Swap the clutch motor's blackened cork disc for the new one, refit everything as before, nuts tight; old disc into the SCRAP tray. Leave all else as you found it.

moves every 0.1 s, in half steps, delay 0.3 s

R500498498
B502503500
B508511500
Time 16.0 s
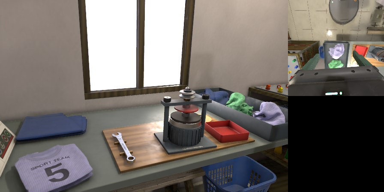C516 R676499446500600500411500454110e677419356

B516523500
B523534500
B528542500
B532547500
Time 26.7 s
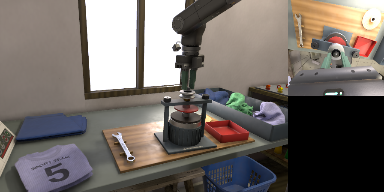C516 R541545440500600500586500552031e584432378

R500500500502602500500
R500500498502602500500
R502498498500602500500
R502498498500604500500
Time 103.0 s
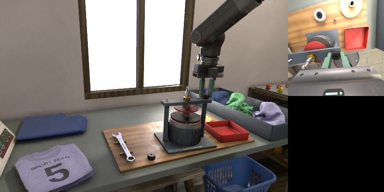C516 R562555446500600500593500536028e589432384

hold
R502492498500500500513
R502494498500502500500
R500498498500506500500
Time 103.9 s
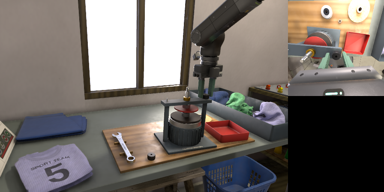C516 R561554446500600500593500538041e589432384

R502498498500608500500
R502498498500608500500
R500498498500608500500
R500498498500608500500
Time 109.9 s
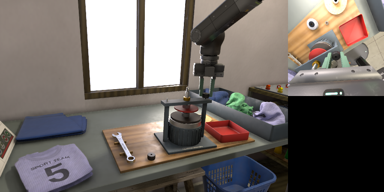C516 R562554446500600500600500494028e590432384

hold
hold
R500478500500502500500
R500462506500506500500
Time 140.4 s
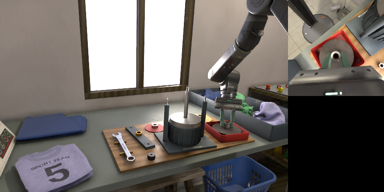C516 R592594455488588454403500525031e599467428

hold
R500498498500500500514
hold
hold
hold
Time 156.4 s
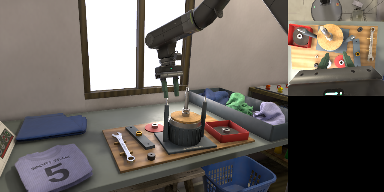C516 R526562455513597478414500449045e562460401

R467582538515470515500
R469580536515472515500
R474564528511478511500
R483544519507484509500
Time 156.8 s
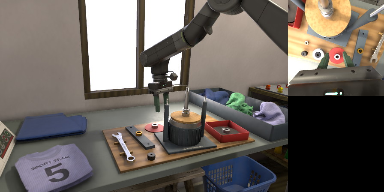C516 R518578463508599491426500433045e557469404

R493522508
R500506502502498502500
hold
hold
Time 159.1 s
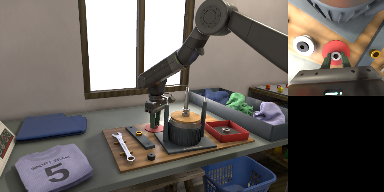C516 R512599470500600500439500421031e552482409

R504404494500478500500
R506396494500476500500
R511396493500474500500
R515398489500474500500
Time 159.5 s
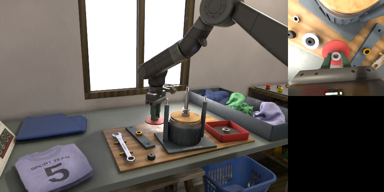C516 R513584469500600500449500414031e556472406

R517398483500474500500
R522400478500474500500
R528404472500476500500
R535410464500476500500
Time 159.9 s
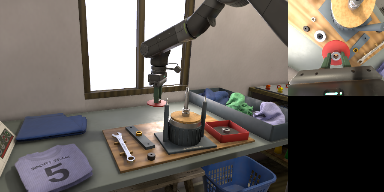C516 R515562467500600500467500406031e562459400

R543418457500474500500
R554432448500474498500
R563450438500474498500
R567474433498474500500
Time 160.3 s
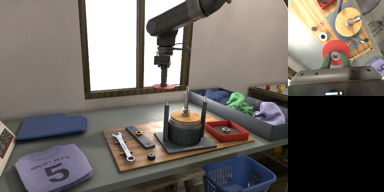C516 R522542459499600500486500401031e572444390

R567494433498476500500
R554506444500480500500
R539510461500486500500
R522508480500492500500
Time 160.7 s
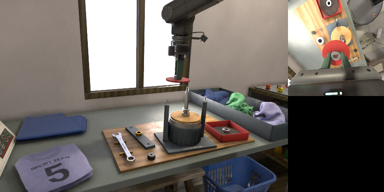C516 R536536445500600500505500400031e583432379

hold
hold
hold
R502510498
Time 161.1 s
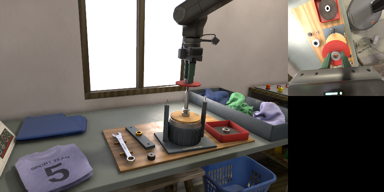C516 R541538440499600500513500401031e587430376

R502522498
R500526498
R500526498
R502526498
R502528498
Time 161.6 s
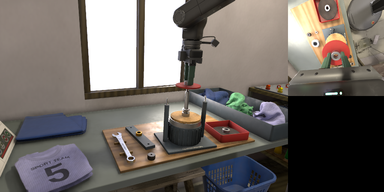C516 R541541440500600500512500401031e585431377

R502540498
R502552498
R502558500
R502556498
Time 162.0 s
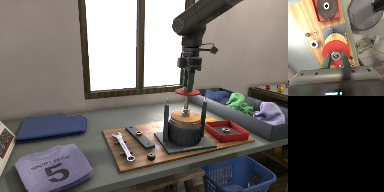C516 R541547440500600500512500401031e583432379

R502542498
R502526498
R502510498
hold
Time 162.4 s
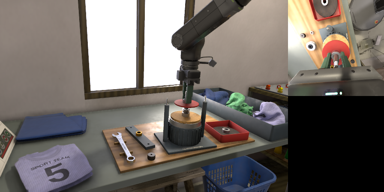C516 R541561440500600500512500401031e577438384

hold
R502502498500500500514
hold
hold
hold
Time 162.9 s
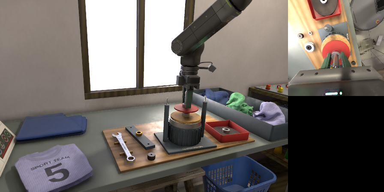C516 R541563440500600500512500401031e577438385

hold
hold
hold
hold
R502478500
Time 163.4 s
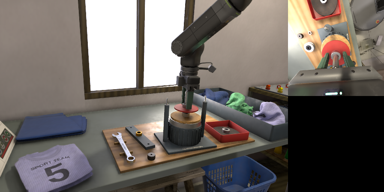C516 R541563440500600500512500401045e576438385

R502458500
R502436498
R500422498
R500418500
R498422500500496500517
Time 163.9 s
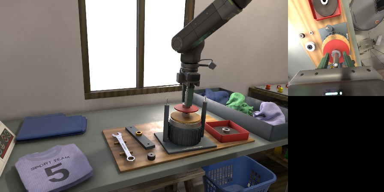C516 R541557440500600500512500401045e580435382

R480434503500478500500
R454454505500458500500
R423482508500440498500
R405508511500428498500
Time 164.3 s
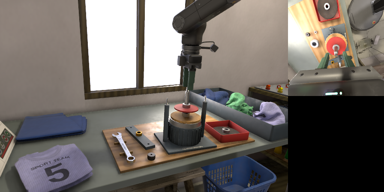C516 R540540440499600501516501401045e585430376

R401532511500426500500
R405548509500426502500
R415564508500428502500
R425576509500428502500
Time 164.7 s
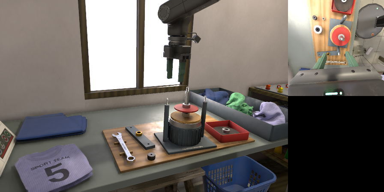C516 R523538442500600500559500420062e573438380

R437586507500430502500
R447592506500432500500
R460598505500432500500
R468602504500432502500
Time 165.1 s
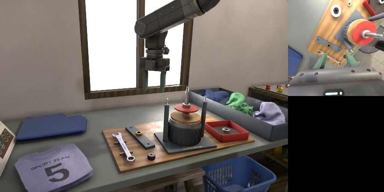C516 R504553444500600500593500463062e559452386

R478604502502434502500
R486602501502438502500
R494582500500450502500
R500558500500466502500
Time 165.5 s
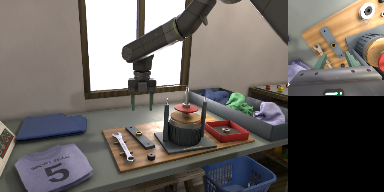C516 R495576446501600499599499514062e548467391

R502528500500482502500
hold
hold
hold
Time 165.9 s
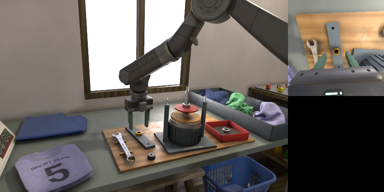C516 R493592446500600500589500546062e544476394

hold
R504518500
R504538500
R504540500
R502530498
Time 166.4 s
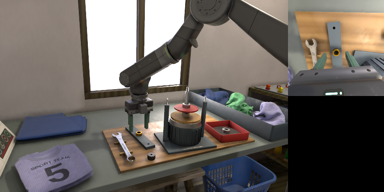C516 R493593446500600500589500546062e543477394

R502514498
hold
R502498500
R502498500500500500460
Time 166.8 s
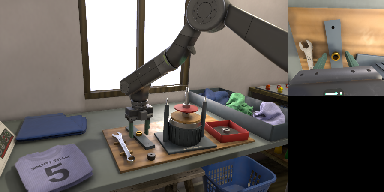C516 R494601446500600499589500546062e542481395

R502498500500500500460
R502498498500500500460
hold
R502498498500500500460
R502498500500500500490
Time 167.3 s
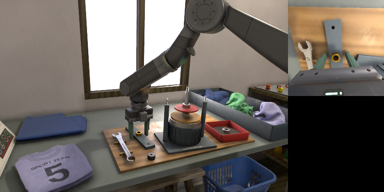C516 R493601446500600499589500546062e542481395

R502498500502500500490
R504498500500500500490
hold
hold
R502498498
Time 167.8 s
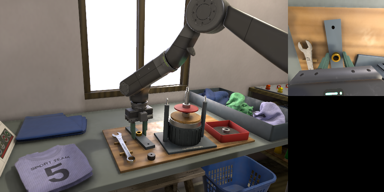C516 R493601446500600499589500546042e542481395

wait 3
R502482500500510500500
R502464500500524500500
R502448500502542500500
R502442498502554500500
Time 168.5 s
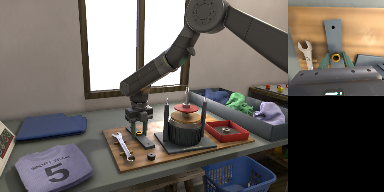C516 R494601446500600499589500545042e542481395

R504440498500560500500
R506442500500564500500
R506442498500566500500
R506442498500564500500
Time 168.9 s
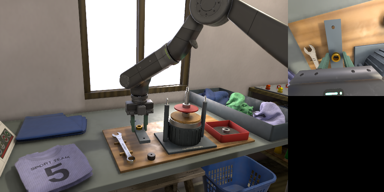C516 R494590446500600500599500513042e545473393

R508442499500564500500
R510444499500564502500
R510444499500564500500
R510442499500566500500
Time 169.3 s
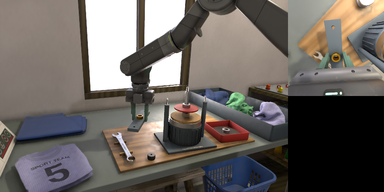C516 R495579446500600500593500464042e549466391

R512444497500566500500
R514442497500566500500
R516442497500566500500
R516444497500568500500
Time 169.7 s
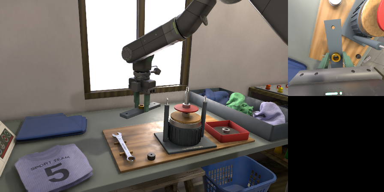C516 R496567446500600500564500423042e553459388

R518444497500568500500
R520444497500568500500
R524442498500570500500
R526442496500572500500
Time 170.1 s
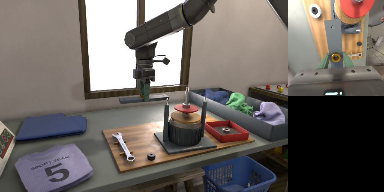C516 R500555445500600500518500402042e558452386

R528444496500574500500
R532444496500576500500
R536444495500578500500
R541444493500582500500
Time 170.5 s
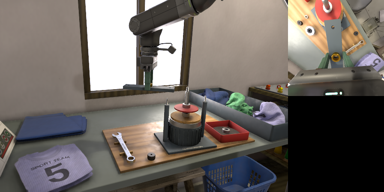C516 R504543444500600500464500407042e564446383

R551444494500590500500
R559446492500596500500
R567454491500600500500
R571466491500602500500
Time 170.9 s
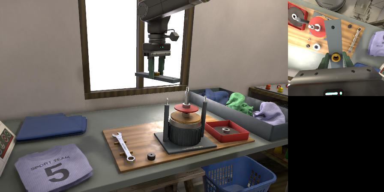C516 R512532443501600500417500445042e572438379

R575484490500602500500
R575504490500602500500
R565524491500598500500
R551540494500590500500
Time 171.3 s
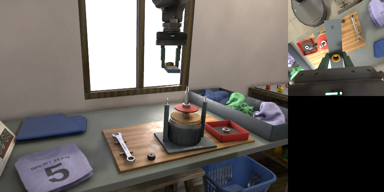C516 R527524442500600500402500519042e583431375

R534546495500580500500
R522546496500570500500
R512538497500554500500
R504528498502540500500
